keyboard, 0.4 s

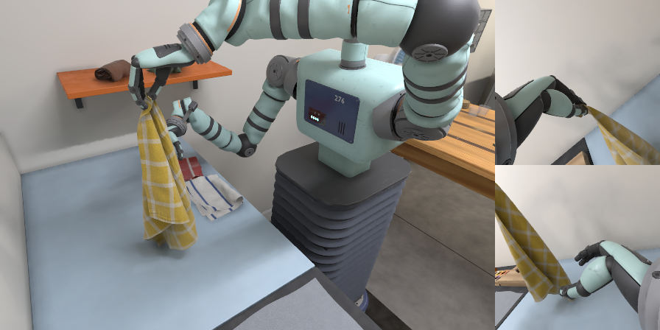R -199 414 675, 37 42 -83, -89 -9 -45, 55, tips 13 6 104, 17 73 105, 4 73 105. L -172 186 492, -35 94 1, 83 31 47, 0, tips 12 -33 106, 17 -42 105, 4 -39 106. Base. Camera 1414, 2 53 85, 100 -3 0

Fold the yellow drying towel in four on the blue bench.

R> x1
